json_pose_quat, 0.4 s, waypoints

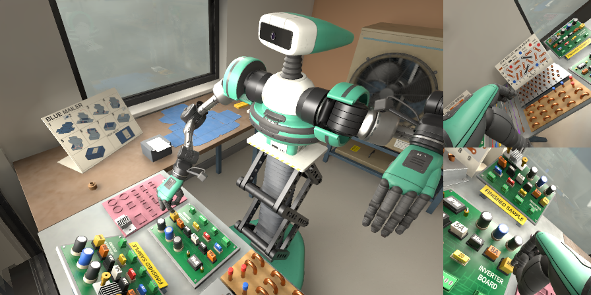R 472 -138 55, 0 0 -100, 100 1 0, 0, tips 21 44 80, 17 48 124, 6 44 74, -10 40 66, -22 39 60. L 297 420 394, 0 -1 -100, -100 0 0, 96, tips 15 12 123, 21 -106 124, 4 -106 125, -13 -107 122, -28 -104 102. Base. Camera 775 449 783, -56 -60 -57, -73 69 0
{"right": {"position": [0.472, -0.138, 0.055], "rotation": [0.002, -0.702, -0.712, 0.001], "gripper": 0.000, "thumb": [0.021, 0.044, 0.080], "index": [0.017, 0.048, 0.124], "middle": [0.006, 0.044, 0.074], "ring": [-0.010, 0.040, 0.066], "little": [-0.022, 0.039, 0.060]}, "left": {"position": [0.297, 0.420, 0.394], "rotation": [0.003, 0.708, -0.707, 0.002], "gripper": 0.096, "thumb": [0.015, 0.012, 0.123], "index": [0.021, -0.106, 0.124], "middle": [0.004, -0.106, 0.125], "ring": [-0.013, -0.107, 0.122], "little": [-0.028, -0.104, 0.102]}, "base": [0.000, 0.000, 0.000]}

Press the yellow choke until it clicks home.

{"right": {"position": [0.465, -0.142, 0.032], "rotation": [0.000, -0.702, -0.712, 0.000], "thumb": [0.021, 0.044, 0.081], "index": [0.016, 0.051, 0.125], "little": [-0.022, 0.038, 0.060]}}
